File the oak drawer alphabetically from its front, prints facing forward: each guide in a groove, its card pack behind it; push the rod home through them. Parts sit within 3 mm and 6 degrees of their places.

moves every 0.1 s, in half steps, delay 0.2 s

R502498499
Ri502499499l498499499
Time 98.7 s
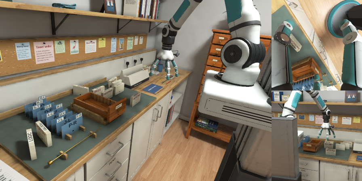C523 R551576512500600500460500408158t500410647i585472647m553573647r447573647l415472647e585442448

Ri510497495l490497495
Ri519494489l481494489
Ri518494489l482494489
Ri516495489l484495489
Ri512496491l488496491
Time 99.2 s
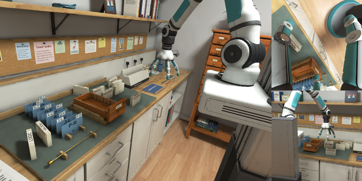C523 R551576512500600500460500408158t500410647i598468640m553573647r447573647l402468640e585442448

hold
hold
R501498496
R492494480499508502500t500504500m498497500r502497500
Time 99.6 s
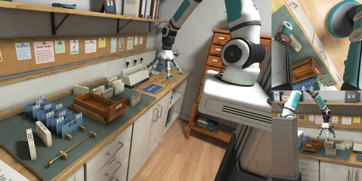C523 R551576512500600500460500408158t500410647i612463629m553573647r447573647l388463629e585442448

R480490460497518503500t500507500m496494500r504494500
R464484436495528504500t500510500m494492500r506492500
R451478414491538505500t500510500m494492500r506492500
R442474398490544507500t500509500m494492500r506492500
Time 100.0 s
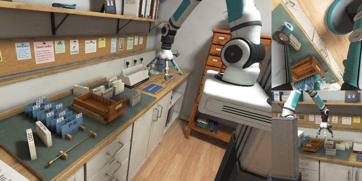C523 R546574504498600498449497414149t500417647i613463629m549567647r451567647l387463629e585440443

R440472391490546509500t500507500m494491500r506491500
R438472389491548511500t500505500m494491500r506491500
R438472389489550512500t500505500m494491500r506491500
R437472387489550514500t500506500m494491500r506491500
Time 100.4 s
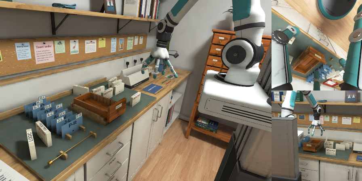C523 R534569484492599494426490434128t500427647i613463629m542558647r458558647l387463629e587436434

R437472387491548513500t500507500m493491500r507491500
R439472387494548514500t500508500m493491500r507491500
R440472391496548514500t500508500m493491500r507491500
R445474402496544514500t500508500m493491500r507491500
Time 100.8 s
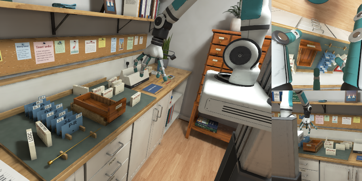C523 R520563459481598494408480466106t500434647i613463629m535547647r465547647l387463629e593433421

R451478412496538514500t500508500m493491500r507491500
R455480420497536511500t500509500m493490500r507490500
R457482427498532509500t500510500m493490500r507490500
R459482433498528509500t500510500m493490500r507490500
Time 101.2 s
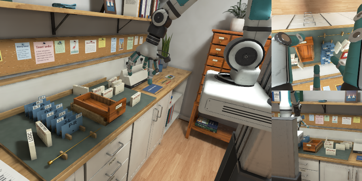C523 R508558438471596500404471497081t500444647i613463629m527537647r473537647l387463629e600432415

R464482436498528509500t500511500m493490500r507490500
R464482436500528508500t500511499m493490499r507490499
R464484436500528508500t500511499m493490499r507490499
R465486439500528508500t500511500m493490500r507490500
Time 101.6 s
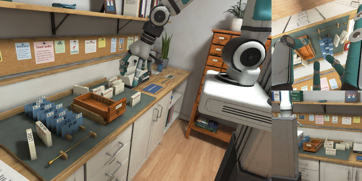C523 R499554423466594508408465518054t500457647i613463629m518525647r482525647l387463629e600432413

R472488450500524508500t500511500m494491500r506491500
R481490464500518506500t500511500m497496500r503496500
R493494483t500511500m497497499r503497499
Rt500511500
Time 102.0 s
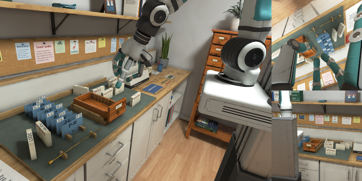C523 R491552410463591516415460534027t500471647i613463629m511514647r489514647l387463629e596433412

Rt500503498m497496498r503496498
Rt500511493i497501502m492489493r508489493l503501502
Rt500502500i500501500m500500501r500500501l500501500
Rt500502500i500501500m499499499r501499499l500501500
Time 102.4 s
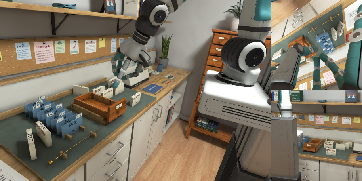C523 R491551409463591516416459537015t500482645i613463629m508511646r492511646l387463629e595433411

Rt500508496i497501503m495494495r505494495l503501503
R503496503t500498502i501499499m501503501r499503501l499499499
Rt500496503m501503502r499503502
Rt500501500i499500501m497499499r503499499l501500501
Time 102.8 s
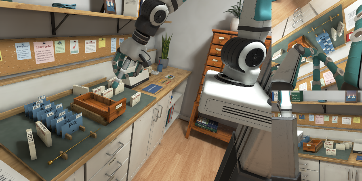C523 R491551409463591516416459536003t500489642i611465631m506506643r494506643l389465631e595433411

Rt500512492i494502505m492491493r508491493l506502505
Rt500499501i501500499m501502501r499502501l499500499
Rt500499501i500500499m499501500r501501500l500500499 B503501499
Rt500496503i495502504m500503501r500503501l505502504 B510503496
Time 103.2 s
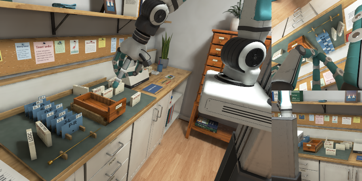C523 R491551409463591516416459537000t500492641i609465633m506505643r494505643l391465633e595433412

Rt500497502i503499498m502504502r498504502l497499498 B521506492
B531508488
Rt500498502 B539510485
Rt500499501 B544512483
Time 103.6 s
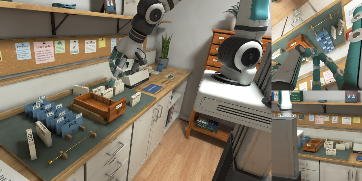C523 R486551412462591517417459538009t500487645i610464632m508510645r492510645l390464632e591433412

Ri502499498l498499498 B548513482
B549512481
B547512482
Ri500500499l500500499 B543511483
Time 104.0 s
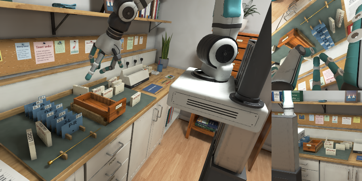C523 R465551422464591519419459542013t500485646i612464630m509511646r491511646l388464630e572433417

B538510485
B530508488
B521506492
Ri500500501l500500501 B510503496
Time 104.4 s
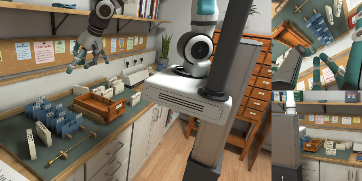C523 R447551434465591520421459546013t500485646i612464629m509512646r491511646l388464629e553433423

hold
Ri500500501l500500501
hold
hold
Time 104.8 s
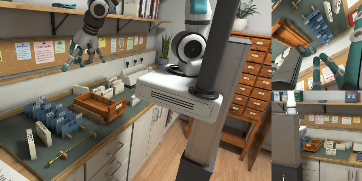C523 R444551436465591521422459547013t500485646i613463629m509512646r491511646l387463629e548433425

Ri501500499l499500499
hold
hold
Rl498499498
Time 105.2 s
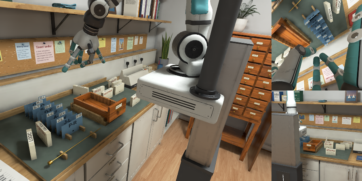C523 R443551436465591521422459547013t500485646i611464631m509512646r491511646l389464631e547433425

hold
hold
R502502501
R502512501e500514500
R502526501e500530500
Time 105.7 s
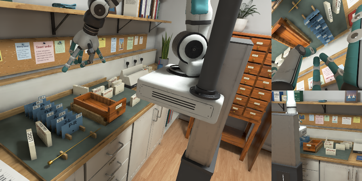C523 R443551436465591521422459547013t500485646i611464631m509512646r491511646l387463629e547433425

R502538501e500540500
R502546501e494542500
R502548501e494542500
R502544501e496542499
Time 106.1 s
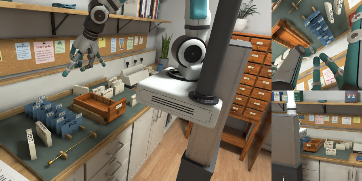C523 R443557436465591521422459547013t500485646i611464631m509512646r491511646l387463629e547438425

R502540501e498542501
R502538501e500540500
R502538501e500540500
R502538501e500540500
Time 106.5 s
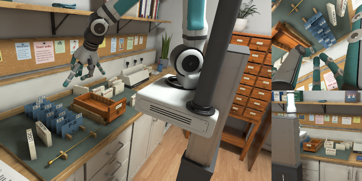C523 R443567436465591521422459547013t500485646i611464631m509512646r491511646l387463629e546447425

R502538501e500540500
R502538501e500540500
R502538501e500540500
R502538501e500540500
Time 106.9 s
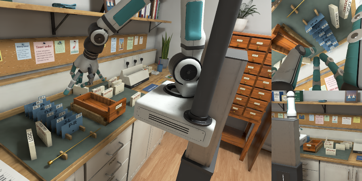C523 R443576436465591521422459547013t500485646i611464631m509512646r491511646l387463629e546456425

R502532501e504540501
R502520501e510534499
hold
hold
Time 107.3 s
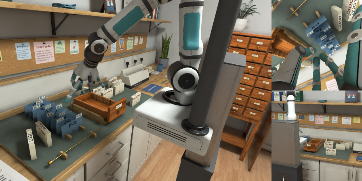C523 R443585436465591521422459547013t500485646i611464631m509512646r491511646l387463629e546465425

hold
hold
hold
R487510504498500499500
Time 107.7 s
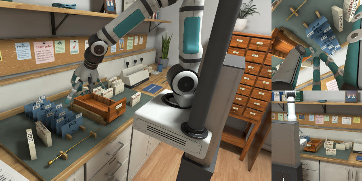C523 R443585436465591521422459547013t500485646i611464631m509512646r491511646l387463629e547467425

R469524509496500495500
R446538514495500489500
R430550517492500488500
R422556519492500486500
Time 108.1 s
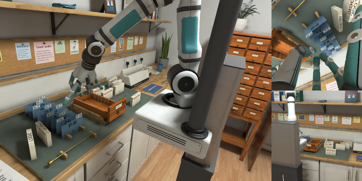C523 R440588436467592520421461548013t500485646i611464631m509512646r491511646l387463629e541468425

R421558522492500486500
R418558520490500486500
R420558520490500486500
R424554519492500488500
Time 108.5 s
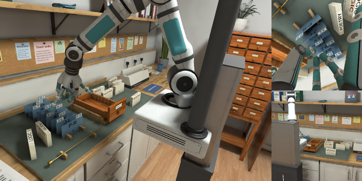C523 R423600440478596514417473550013t500485646i611464631m509512646r491511646l387463629e517476427

R430550517492500488500
R448538514493500492500
R467524508494500495500
R487508504
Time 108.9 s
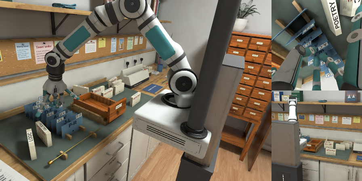C523 R405614444490599507415488551013t500485646i611464631m509512646r491511646l387463629e493494432

hold
R502498501
hold
R502500499t500502500m499500500r501500500
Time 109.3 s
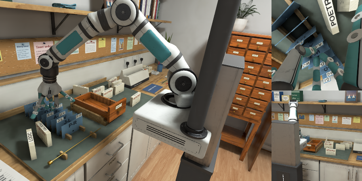C523 R401616445491599505415490552013t500485646i611464631m509512646r491511646l387463629e491496432

R502512499t500505500m497497500r503497500
R502526501
R502532501t500505500m497496500r503496500
R502528501t500505500m497496500r503496500
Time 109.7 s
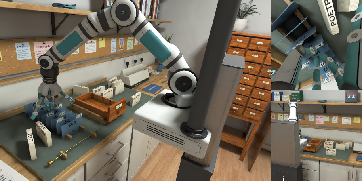C523 R401618445491599505415490552011t500487647i611464631m508511646r492511646l387463629e490496432

R502516499t500505500m497496500r503496500
Rt500502500m495495502r505495502
Rt500506496i501499499m495495496r505495496l501500501
Rt500517488i499500501m489486487r511486487l503501503
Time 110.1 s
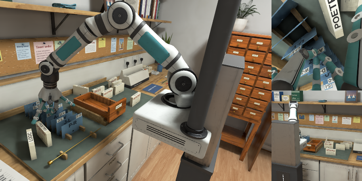C523 R401624445491599505415490552003t500492647i611464631m507508648r493508648l387463629e488499433

Rt500527478i496501504m483479476r517479476l506502505
R502494501t500528477i493502506m482477476r518477476l507503507
R504474501i493502506l506502505
R504448501t500526479i494502505m483477478r517477478l506502505
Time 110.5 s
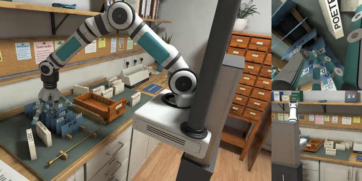C523 R401624445491599505415490552000t500495645i610464632m506507647r494507647l390464631e488499433

R502416501i495502504l506502505
R507396502502498499500l506502504
R530396510
R560412518504500499500
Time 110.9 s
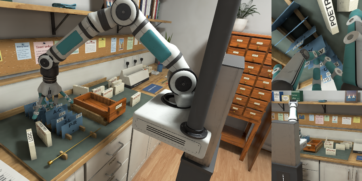C523 R401614445491599505415489551000t500496645i602466638m506507647r495507647l397467638e492495432

R586442529506502498500i499500501l504501502
R605474535508500500500l505502503
R613494537508500500500
R615500536508500498500l505501502
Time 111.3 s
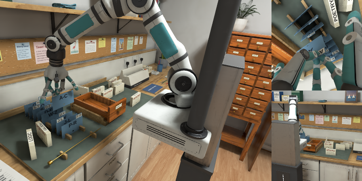C523 R413595449491599508415488551000t500496645i600467640m506507647r495507647l402468641e506482432

R615502536508500498500
R615502536508500498500l503501501
R615502536508500498500l503501501
R613502537508502498500
